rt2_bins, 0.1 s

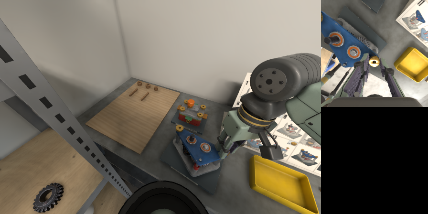R 423 -191 148, 0 -1 -100, 16 -99 1, 26. Base. Head 3 44. Camera 238 4 494, 72 4 -69, 5 -100 0

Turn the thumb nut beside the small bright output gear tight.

0 128 128 128 128 128 86 255 128 128 128 128 128
